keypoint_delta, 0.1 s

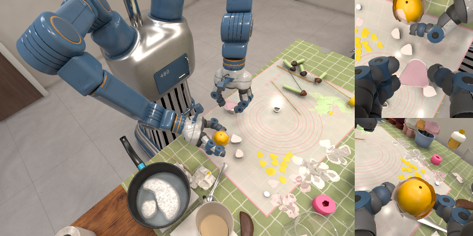R 48 560 332, 92 32 -22, -13 -27 -95, 66, tips 0 -33 115, 15 78 110, -16 32 118. L 93 510 422, -6 94 -32, -87 11 48, 35, tips 0 29 116, 15 -27 117, -15 -29 117. Camera 681, -12 80 59, 99 15 0

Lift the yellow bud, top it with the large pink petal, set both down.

R505498502498497492505505520t500504499i500500500m501492498 L498492474497500510480502501t500498499i500501500m501503499
